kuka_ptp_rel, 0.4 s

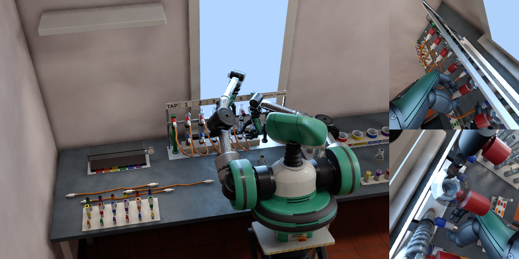R joints 98 12 -81 65 -96 95 -26, 606 27 126, 12 62 -78, -15 -76 -63, 26, tips 15 27 124, 24 68 125, 7 68 125, -10 41 62, -21 40 56. L joints 125 4 -117 39 -65 111 -62, 609 102 240, -19 -36 -91, 9 -93 34, 14, tips 14 -35 124, 25 -64 127, 6 -64 127, -10 -43 56, -22 -42 50. Torso joints 176. Base. Camera -1059 557 1520, 78 -12 -62, -17 -98 -2

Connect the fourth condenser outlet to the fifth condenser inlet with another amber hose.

R: PTP_REL {A1 0.01, A2 -0.05, A3 -0.01, A4 -0.05, A5 -0.01, A6 0.01, A7 0.00}
R: GRIP(29.1)
R: SET_thumb({thumb_x -0.3, thumb_y 0.6, thumb_z 1.0})
R: SET_index({index_x -0.1, index_y -2.0, index_z 0.6})
R: SET_middle({middle_x 0.1, middle_y -2.1, middle_z 0.7})
R: SET_ring({ring_x 0.1, ring_y 0.5, ring_z 2.9})
R: SET_little({little_x -0.7, little_y -0.5, little_z 3.7})
L: PTP_REL {A1 0.06, A2 -0.03, A3 0.05, A4 -0.06, A5 0.01, A6 0.10, A7 -0.01}
L: GRIP(28.8)
L: SET_thumb({thumb_x 0.0, thumb_y 7.6, thumb_z 0.6})
L: SET_index({index_x -1.2, index_y -4.9, index_z -1.2})
L: SET_middle({middle_x 0.1, middle_y -5.2, middle_z -1.0})
L: SET_ring({ring_x 0.9, ring_y 4.3, ring_z 4.4})
L: SET_little({little_x 0.9, little_y 2.4, little_z 6.8})
